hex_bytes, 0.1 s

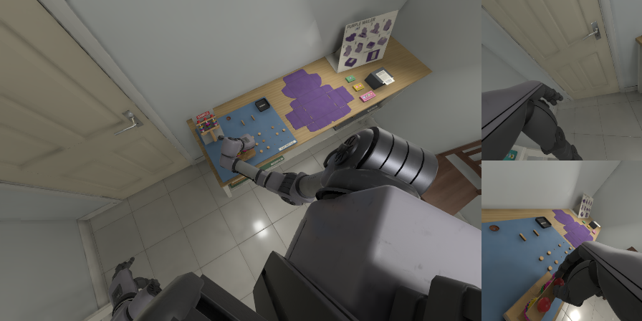R 19 878 375, 0 100 0, 71 0 71, 11, tips 14 34 124, 22 60 125, 5 60 125, -11 40 65, -27 38 59. L -346 696 -182, 0 100 0, 86 0 -51, 96, tips 15 12 123, 26 -105 124, 5 -106 125, -16 -106 122, -40 -102 103. Base. Camera 1861, 0 95 32, 100 0 0

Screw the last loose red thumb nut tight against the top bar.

7F78078087FA7F9925FFF7FF8128037F27F67FA8008008008008017F28008007EF800800800800800800000800800800800800800800800800800800800800800800800800800
